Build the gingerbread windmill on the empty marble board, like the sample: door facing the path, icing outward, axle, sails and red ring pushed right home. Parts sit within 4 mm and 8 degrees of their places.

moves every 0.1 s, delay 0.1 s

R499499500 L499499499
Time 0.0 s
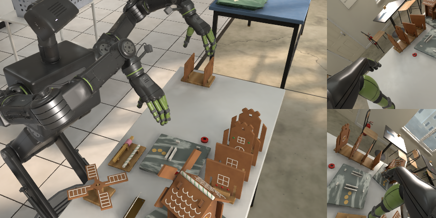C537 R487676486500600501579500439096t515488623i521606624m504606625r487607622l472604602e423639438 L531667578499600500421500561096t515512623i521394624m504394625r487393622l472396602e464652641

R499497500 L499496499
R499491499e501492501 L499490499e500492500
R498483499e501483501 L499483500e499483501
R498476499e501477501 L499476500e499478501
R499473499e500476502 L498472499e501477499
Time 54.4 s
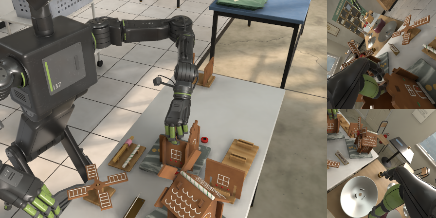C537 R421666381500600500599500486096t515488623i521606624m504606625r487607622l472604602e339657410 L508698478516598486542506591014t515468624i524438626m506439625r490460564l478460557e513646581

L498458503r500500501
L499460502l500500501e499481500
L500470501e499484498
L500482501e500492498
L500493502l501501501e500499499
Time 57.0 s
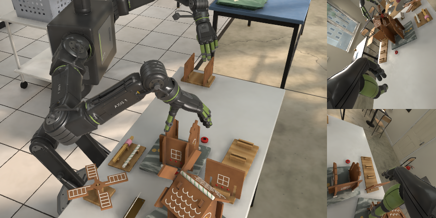C537 R513666458500600499593501536096t515488623i521606624m504606625r487607622l472604602e427657442 L542679585521598495493506600014t515468624i524438626m506438625r490460566l479461560e496637676

hold
hold
hold
hold
hold
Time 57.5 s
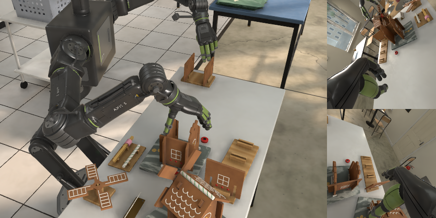C537 R512667456500600500593500536096t515488623i521606624m504606625r487607622l472604602e427657442 L541679583521598496493505600014t515468624i524438626m506438625r490460566l479461560e496637675

hold
L499499500
R499499501
Ri501500500r500487501l500497502
Ri502500500m501500500r500460494l502476507
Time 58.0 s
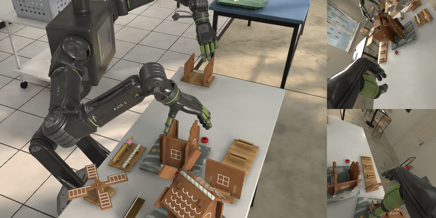C537 R512666456500600500593500536096t515488623i521606624m504606625r487607622l472604602e427657442 L541679583521598496493506600014t515468624i524438626m506438625r490460566l479461560e496637675

Ri502500500m502500500r502439468l506444494
Rm502500500r503449451l507439465
Rr502476453l504462454
Rr501496474l501491465
Rl500500488
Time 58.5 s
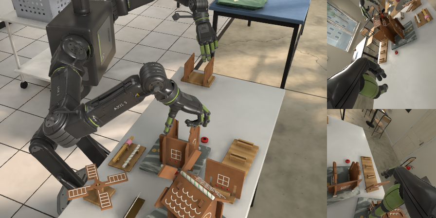C537 R512666456500600500593500536096t515488623i523606624m506606625r490540576l479537575e427657442 L541679584521598496493506600014t515468624i524438626m506438625r490460566l479461560e496637675

Rt500502501i501497501m500498500l501501495 Lt500502500i500498500m500498500
R499497501500502500500t500512501i501485501m500488500 L498495506500498500500t500508500i500492500m500492500
R500495501500506500500t500511501 L498489512500495501500
R503495500500511500500t500513501i500489500m500488500 L499484525499491502500
R508497499500515500500t500512500i500490500m500488500 L500483539499488504500
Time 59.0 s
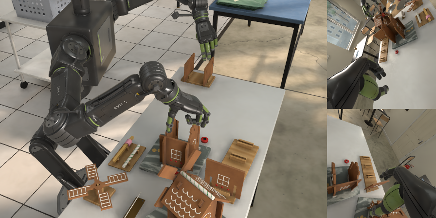C537 R513666456500600500595500532082t515497624i524592626m506597625r490540566l479539560e427657442 L541677586521598497489505599026t515474624i524432626m506432625r490460566l479461560e495637677

R511499500500518499500t500512500i500488500m500488500 L501483549499485504500
R511501500499519499500t500511500i500489500m500488500 L501485552499484504500
R511503498499519500500t500511500i500488500m500488500 L502487553499484504500e472498523
R511504498500519500500t500510500i500488500m500488500 L503488553499484505500
R510505498500519500500t500509500i500494500m500489500 L503489552500484505500
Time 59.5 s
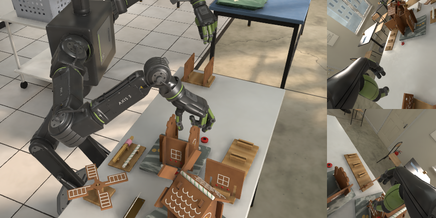C537 R518666455500600500600500500049t515514625i524577626m506579625r490540566l479539560e431658442 L542669611514599499463506593030t515476624i524430626m506431625r490460566l479461560e481636690

R510505497499519500500t500509500i500495500m500495500 L503490553500484505500
R510505498500519499500t500503500m500496500 L503491554499484504500
R510506498500519499500t500504500 L503493554499484504500
R510506498499519500500t500504499i499497499m500496499r500500499l500500499 L503495552500484504500
R509506498499520500500t500502500i500500499m500499500r500500499 L504497550500485504500
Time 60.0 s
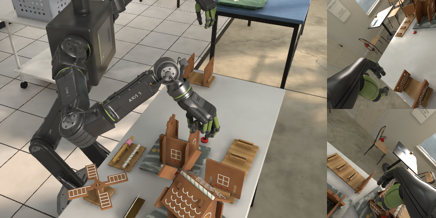C537 R525670454501600501593500464029t515524625i524567626m506568625r490540566l479539560e437660444 L543665640505600500436503577030t515476624i524430626m506431625r490460566l479461560e467639699

R509506498500519500500r500499500 L503502539500488503500
R509506497500519500500i500501500r500500501 L501506526500492502500
R509506497500519500500 L500505513500495501500
R509507497500519500500
R509507498500519500500
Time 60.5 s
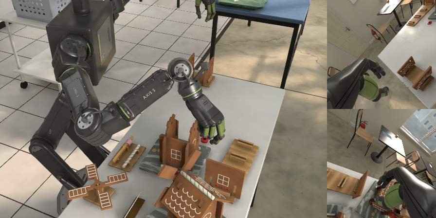C537 R531674452500600501572500431026t515526625i524567625m506567625r490540566l479539559e449663450 L545667658500600500422500563030t515476624i524430626m506431625r490460566l479461560e461641702

R509507497499520499500
R509507497499519499500
R509507498500519500500
R508507498500519500500
R508506498500519500500e518497512
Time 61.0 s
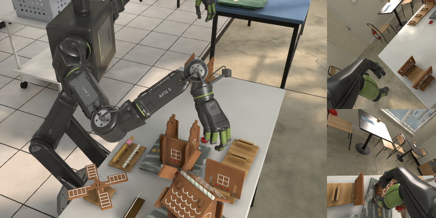C537 R536678451501600501546500411026t515526625i524567625m506567625r490540566l479539559e457664455 L545666658500600500422500563030t515476624i524430626m506431625r490460566l479461560e461641702

R508507497500519500500
R508507497499519500500 L498499500
R508508498499519500500
R508508498500519499500e519495515
R508508497500519499500e516488512
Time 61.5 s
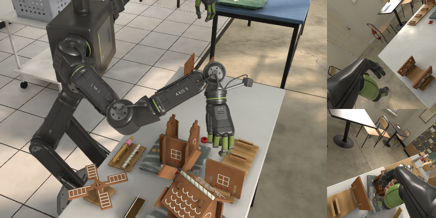C537 R542683450501600501507501400026t515526625i524567625m506567625r490540566l479539559e469663464 L544667658500600500422500563030t515476624i524430626m506431625r490460566l479461560e461641702

R508508496500519499500e518485513
R507508497500519500500e519487517
R506509498500519500500e519491520
R506509498500519499500e519492522
R505509498500519499500
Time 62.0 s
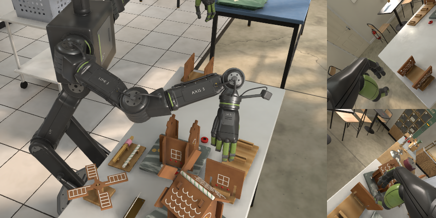C537 R546688449501600501475501403026t515526625i524567625m506567625r490540566l479539559e477657470 L544667658500600500422500563030t515476624i524430626m506431625r490460566l479461560e461641702

R503507498499515500500
R500506499499510500500
R499503499500506500500
hold
hold
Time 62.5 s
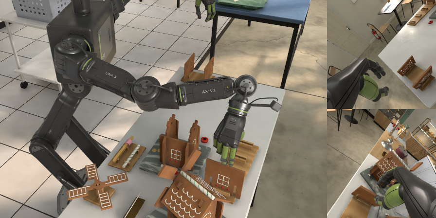C537 R548692448501600500452501412026t515526625i524567625m506567625r490540566l479539559e484654479 L545667658500600500422500563030t515476624i524430626m506431625r490460566l479461560e461641702

hold
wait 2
L499498498
R497500499 L498498497
hold
hold
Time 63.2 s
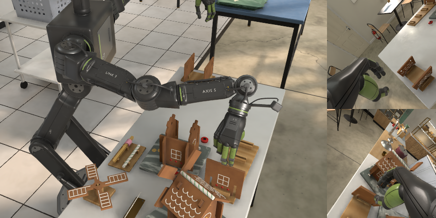C537 R548692448501600500452501412026t515526625i524567625m506567625r490540566l479539559e484654479 L544666658500600500422500563030t515476624i524430626m506431625r490460566l479461560e461641702

hold
R499507500
R501515501500499500500
R501521501
R500522501
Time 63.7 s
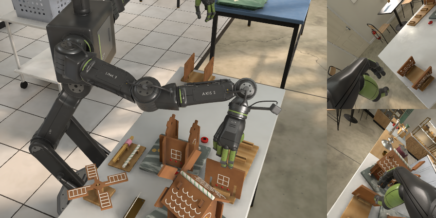C537 R548695448501600500452501412026t515526625i524567625m506567625r490540566l479539559e484656480 L544666658500600500422500563030t515476624i524430626m506431625r490460566l479461560e461641702

R499521500
R498516500500499499500
R498509500
R498502499
hold
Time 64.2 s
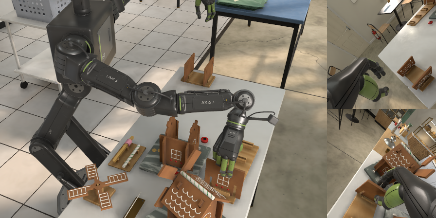C537 R549705448502600500453501412026t515526625i524567625m506567625r490540566l479539559e483661481 L544666658500600500422500563030t515476624i524430626m506431625r490460566l479461560e461641702

Rt500506500i500497501m500495500
hold
Rt500506500i500495500m500495500
Rt500505500i500493500m500495500
Rt500505500i500494500m500495500
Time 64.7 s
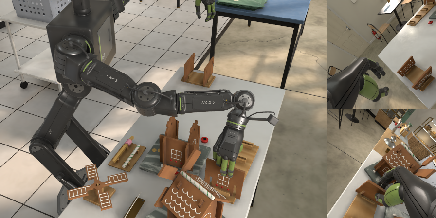C537 R549705448502600500453501412013t515533625i524562626m506561626r490540566l479539559e483661481 L544666658500600500422500563030t515476624i524430626m506431625r490460566l479461560e461641702

Rt500505500i500494500m500495500
Rt500505500i500493500m500494500
Rt500505500i500493500m500494500
Rt500503499i500498499m500499499
Rt501510497i499497498m500498498r500500498
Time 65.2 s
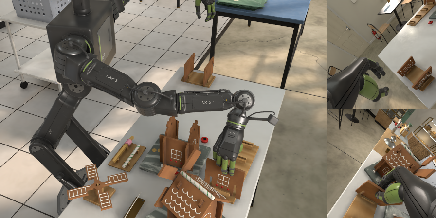C537 R549705448502600500453501412004t515536626i524555627m506555626r490540566l479539559e483661481 L544666658500600500422500563030t515476624i524430626m506431625r490460566l479461560e461641702

Rt501516494i498495497m500495497r500500497l501501498
Rt502518493i498492496m500492496r500500497
Rr500500497l501501497
Ri498490497m499491496r500500497
Rr500500497l500500498
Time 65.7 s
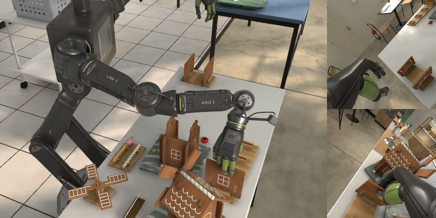C537 R549705448502600500453501412002t516539624i524556625m507556625r490540563l479540556e483661481 L544666658500600500422500563030t515476624i524430626m506431625r490460566l479461560e461641702

Rr500500497l500500498
hold
R498498500r500501497l500501498
R498491500
R498483499r500501498l500501498
R498475499500498500500
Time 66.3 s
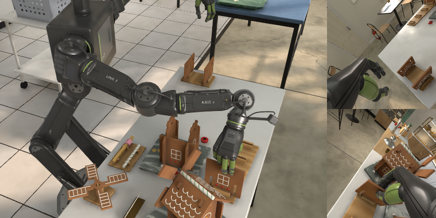C537 R549704449502600500453501412002t515538624i524555626m506555626r490541558l479541553e483660480 L544666658500600500422500563030t515476624i524430626m506431625r490460566l479461560e461641702

R498469500500496500500r499501498l500501498
R498465500500490500500
R498463500500484500500
R498463500500482501500
R499463500500482501500
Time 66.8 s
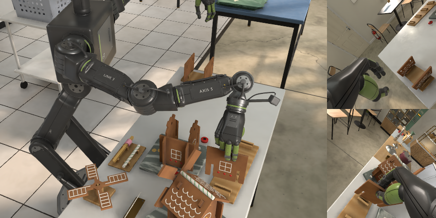C537 R549686449502600500470500405002t515538624i524555626m506555626r490542556l478542551e480655473 L544666658500600500422500563030t515476624i524430626m506431625r490460566l479461560e461641702

R501463501500481500500e492484488
R501463501500481500500e493482489
R501463501500481500500
R501462501500481500500 L499498499
R502462502500482500500
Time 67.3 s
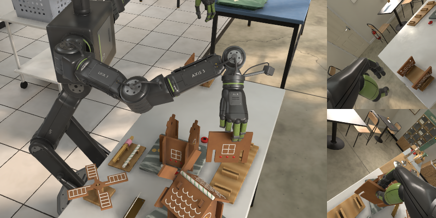C537 R549668449501600500502500400002t515538624i524555626m506555626r490542556l478542551e476648469 L544666658500600500422500563030t515476624i524430626m506431625r490460566l479461560e461641702

R502463503500482500500
R502464503500481500500
R503463503500481500500
R503463503500482500500
R503464505500482500500
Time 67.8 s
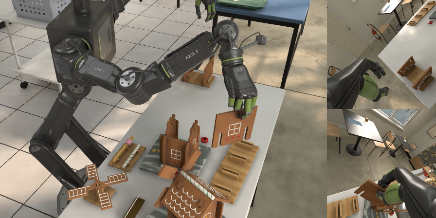C537 R551648451501600500536499407002t515538624i524555626m506555626r490542556l478542551e475638467 L544666658500600500422500563030t515476624i524430626m506431625r490460566l479461560e461641702

R503463506500481500500
R503463507500481500500
R503463509500481499500
R501464510500481499500
R499465512499481500500e499475510
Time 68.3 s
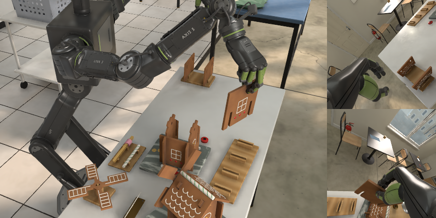C537 R554628455501600500566499425002t515538624i524555626m506555626r490542556l478542551e476627471 L544666658500600500422500563030t515476624i524430626m506431625r490460566l479461560e461641702

R497468514499482500500
R494469518500482500500
R489473521500482500500
R484479525500481500500
R479486527500481500500
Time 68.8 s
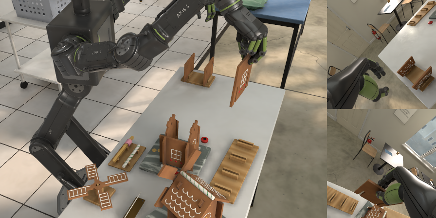C537 R552612464502600499588498453002t515538624i524555626m506555626r490542556l478542551e475616475 L544666658500600500422500563030t515476624i524430626m506431625r490460566l479461560e461641702

R476493526500481500500
R475499525500481500500
R473505524501481500500e489513481
R472510523501482501500e484511478
R473514521500482501500e482510478
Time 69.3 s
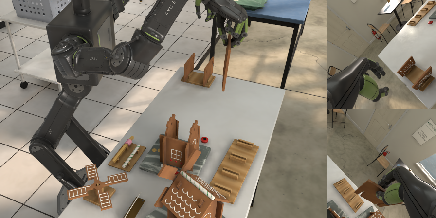C537 R540609479503600499599497487002t515538624i524555626m506555626r490542556l478542551e471621468 L544666658500600500422500563030t515476624i524430626m506431625r490460566l479461560e461641702

R474517520500481501500e481510479
R476520519501481501500e479511479
R476523518501481501500e481514481
R478526517501481501500
R480528515501481501500
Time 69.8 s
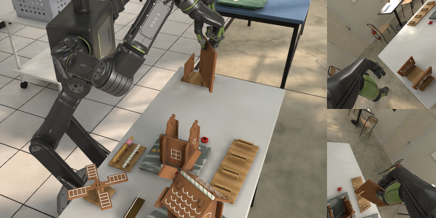C537 R527618490503600498597498522002t515538624i524555626m506555626r490542556l478542551e460627456 L544666658500600500422500563030t515476624i524430626m506431625r490460566l479461560e461641702

R481529513501481500500
R483530512501482500500
R485531510500481501500
R487531508500481501500
R489533508500481500500
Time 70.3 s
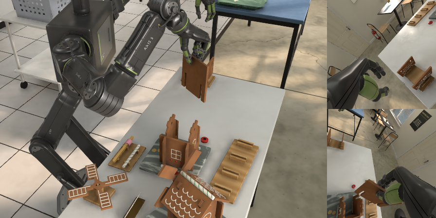C537 R518635497503600499584498555002t515538624i524555626m506555626r490542556l478542551e454639450 L544666658500600500422500563030t515476624i524430626m506431625r490460566l479461560e461641702

R490535506500482500500
R492535505500482500500
R493535504500481501500
R495534502500481501500
R497531501500483500500
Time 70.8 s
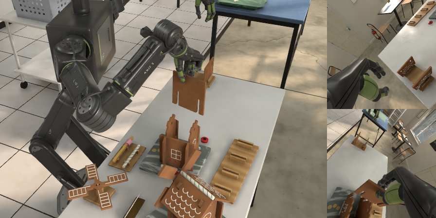C537 R513654501503600499559499581002t515538624i524555626m506555626r490542556l478542551e449650447 L544666658500600500422500563030t515476624i524430626m506431625r490460566l479461560e461641702

R498525501500487500500
R498517500500491500500
R498507500
R499501500
R499499500500500500500
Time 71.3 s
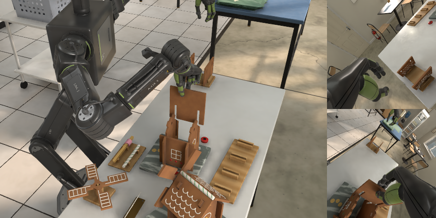C537 R513666501503600500541499591002t515538624i524555626m506555626r490542556l478542551e448655447 L544666657500600500422500563030t515476624i524430626m506431625r490460566l479461560e461641702

hold
hold
R499501498503500500500
R498503497505500499500
R498507498504500499500
R498511499
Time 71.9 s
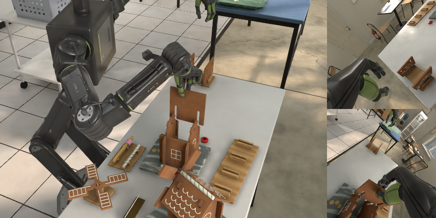C537 R513667501503600503541496591002t515538624i524555626m506555626r490542556l478542551e446656447 L544666658500600500422500563030t515476624i524430626m506431625r490460566l479461560e461641702

R499513500
R499513500
R499515500
R499518500
R499519500
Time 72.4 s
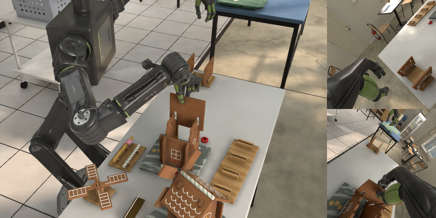C537 R513674501503600505541494591002t515538624i524555626m506555626r490542556l478542551e443659446 L544666658500600500422500563030t515476624i524430626m506431625r490460566l479461560e461641702

R498520500
R498519500
R499518500
R499516500
R499514500
